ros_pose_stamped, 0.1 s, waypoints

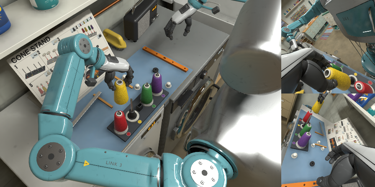R 446 -306 213, 1 0 -100, 57 82 0, 51, tips 15 14 124, 22 80 125, 4 80 125. L 430 89 258, -1 0 -100, 37 93 0, 31, tips 15 -25 124, 21 -71 125, 4 -71 125. Base. Camera 64 435 859, 38 -47 -79, -78 -62 0
right_pose: {position: {x: 0.4460, y: -0.3058, z: 0.2127}, orientation: {x: 0.299, y: 0.954, z: -0.001, w: 0.003}}
right_gripper: {position: 0.0513}
right_thumb: {thumb_x: 0.0146, thumb_y: 0.0137, thumb_z: 0.1243}
right_index: {index_x: 0.0216, index_y: 0.0796, index_z: 0.1254}
right_middle: {middle_x: 0.0042, middle_y: 0.0804, middle_z: 0.1251}
left_pose: {position: {x: 0.4304, y: 0.0894, z: 0.2575}, orientation: {x: -0.190, y: -0.982, z: 0.000, w: 0.003}}
left_gripper: {position: 0.0313}
left_thumb: {thumb_x: 0.0147, thumb_y: -0.0247, thumb_z: 0.1241}
left_index: {index_x: 0.0214, index_y: -0.0709, index_z: 0.1253}
left_middle: {middle_x: 0.0039, middle_y: -0.0710, middle_z: 0.1251}
base: {forward: 0.0000, left: 0.0000, turn_left: 0.000}

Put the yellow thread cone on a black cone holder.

right_pose: {position: {x: 0.4458, y: -0.3060, z: 0.2127}, orientation: {x: 0.299, y: 0.954, z: -0.001, w: 0.003}}
right_gripper: {position: 0.0510}
right_thumb: {thumb_x: 0.0143, thumb_y: 0.0132, thumb_z: 0.1243}
right_index: {index_x: 0.0215, index_y: 0.0797, index_z: 0.1254}
right_middle: {middle_x: 0.0033, middle_y: 0.0806, middle_z: 0.1250}
left_pose: {position: {x: 0.4165, y: 0.0573, z: 0.2552}, orientation: {x: -0.251, y: -0.968, z: 0.001, w: 0.001}}
left_gripper: {position: 0.0172}
left_thumb: {thumb_x: 0.0160, thumb_y: -0.0386, thumb_z: 0.1205}
left_index: {index_x: 0.0202, index_y: -0.0598, index_z: 0.1224}
left_middle: {middle_x: 0.0042, middle_y: -0.0662, middle_z: 0.1236}
base: {forward: 0.0005, left: 0.0005, turn_left: 0.000}
